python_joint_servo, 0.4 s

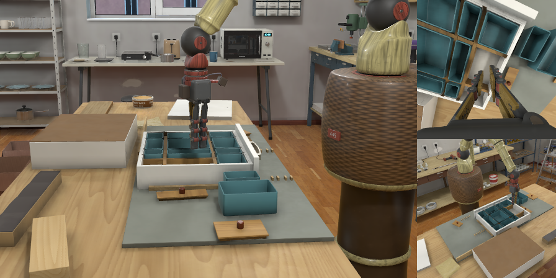R joints 4 33 35 77 0 35 -7, 652 -39 137, 0 -1 -100, -7 100 -1, 16. Torso joints 364. Base. Camera 1141 1201 509, -38 -89 -27, -92 39 0
arm.servo_j([0.061, 0.572, 0.607, 1.343, -0.008, 0.618, -0.129])
arm.gripper.move(0.016)
torso.move(0.364)
base.move(0.000, 0.000, 0.000)

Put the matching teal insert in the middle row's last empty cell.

arm.servo_j([-0.026, 0.573, 0.603, 1.338, 0.000, 0.621, -0.377])
